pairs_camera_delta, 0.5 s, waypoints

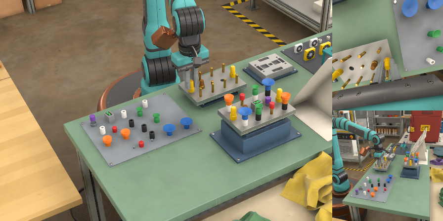R 80 -86 1776, 6 80 60, -89 31 -33, 15. Camera 1068, -6 -80 -60

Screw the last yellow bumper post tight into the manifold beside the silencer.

position x=+1 y=-1 z=-1 rotation rx=+0.2 ry=+1.0 rz=+0.7 grip=+15
